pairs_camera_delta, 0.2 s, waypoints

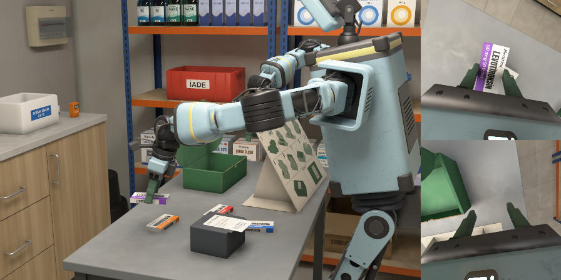R 166 -15 2159, -12 95 29, 41 -22 88, 68. L -168 158 1551, -28 92 28, 15 -25 96, 51. Base. Camera 641, -1 -97 -24

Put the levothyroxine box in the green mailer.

R: position x=+0 y=+0 z=+0 | L: position x=+22 y=-14 z=+51 rotation rx=+0.1 ry=+3.0 rz=+0.4 grip=-1
